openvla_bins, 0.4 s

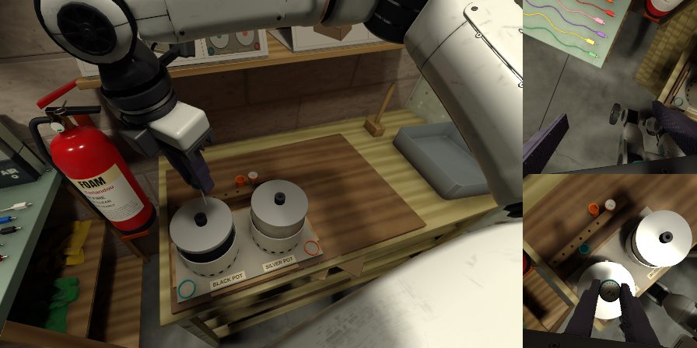R -113 12 394, 10 56 82, 84 39 -37, 30. L -446 106 134, 0 68 73, 63 -57 53, 128. Base. Head -26 47. Camera 1328, 0 -68 -73

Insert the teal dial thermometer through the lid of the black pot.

120 138 121 128 128 128 50 128 128 128 128 128 128 255 128 128 128 128 128
